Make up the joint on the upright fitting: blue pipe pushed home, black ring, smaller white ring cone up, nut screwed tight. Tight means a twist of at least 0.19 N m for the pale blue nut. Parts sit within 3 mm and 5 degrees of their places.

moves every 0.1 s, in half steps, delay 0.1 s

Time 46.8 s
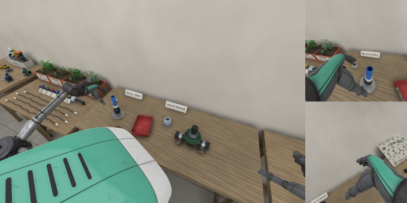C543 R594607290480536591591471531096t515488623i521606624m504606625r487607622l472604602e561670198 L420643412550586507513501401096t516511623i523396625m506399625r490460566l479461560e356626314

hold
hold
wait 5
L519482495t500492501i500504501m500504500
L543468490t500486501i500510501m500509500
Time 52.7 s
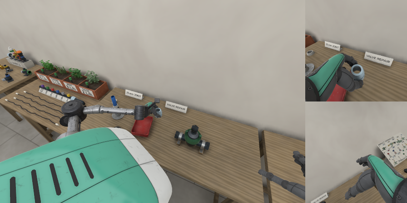C543 R594607290480536591591471531096t515488623i521606624m504606625r487607622l472604602e561670199 L502662396555582517529500404042t515483624i523427625m507425625r490460559l479461554e399625365

L408444518498476501500
L407444519500476500500i500505499r500499499l500499499
L407444519500476500500
L405446522501476502500
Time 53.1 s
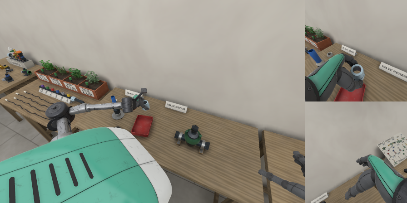C543 R594607290480536591591471531096t515488623i521606624m504606625r487607622l472604602e561670199 L482650401551582527546500411042t515483624i524427625m507425625r490459557l479460552e387622358

L404450522501476502500r499499499l500499499
L403454521500474500500
L403454521498474501500
L401458521498476501500
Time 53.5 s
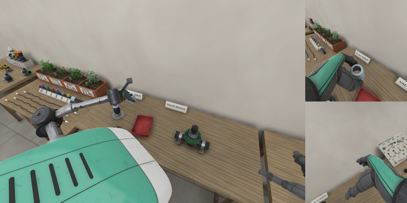C543 R594607290480536591591471531096t515488623i521606624m504606625r487607622l472604602e561670199 L461639406545582536562500421042t515483624i524427625m507425625r490458556l478459551e376620349

L400464524500476500500
L399474522500474500500e465508460
L405488522501476502500e470512462
L435516515501484502500
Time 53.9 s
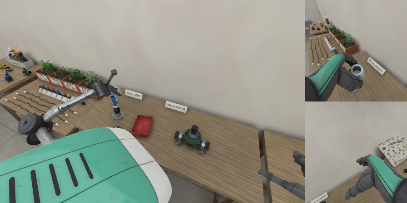C543 R594607290480536591591471531096t515488623i521606624m504606625r487607622l472604602e561670199 L439632411538582543575500434042t515483624i524427625m507425625r490458556l478459551e368621340

L469540508500490500500
L490552502
L498550501
L500540500
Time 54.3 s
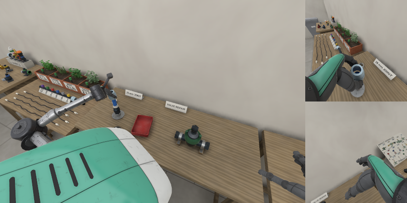C543 R594607290480536591591471531096t515488623i521606624m504606625r487607622l472604602e561670199 L432641412535582545579500439042t515483624i524427625m507425625r490458556l478459551e364622334

L502528499
L502514499
hold
hold
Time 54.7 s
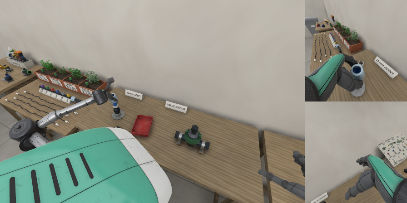C543 R594607290480536591591471531096t515488623i521606624m504606625r487607622l472604602e561670199 L433646412535582545579500439042t515483624i524427625m507425625r490458556l478459551e363622333

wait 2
L499502503499500503500
L498508505498500505500
L499512503497500503500
L500514500
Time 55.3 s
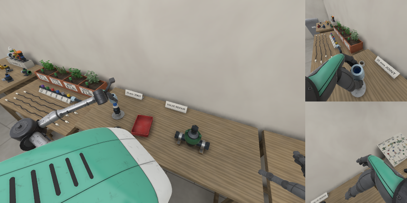C543 R594607290480536591591471531096t515488623i521606624m504606625r487607622l472604602e561670199 L432647413533583544579501439042t515483624i524427625m507425625r490458556l478459551e364622333

L500516500t502488498r500499499l500499500
L500520500
L500530500
L500536500
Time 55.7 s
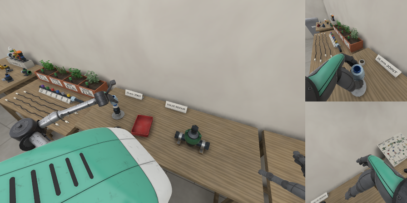C543 R594607290480536591591471531096t515488623i521606624m504606625r487607622l472604602e561670199 L432651413533583544579501439042t516483624i524427625m507425625r490457556l478458551e364622333

L500532500
L500526500
L499524498
L500522500
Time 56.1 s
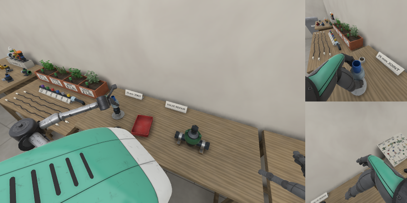C543 R594607290480536591591471531096t515488623i521606624m504606625r487607622l472604602e561670199 L432658413533583544579501439042t516483624i524427625m507425625r490457556l478458551e363622333

L500520500
L500518500
L500512500t500488498
hold
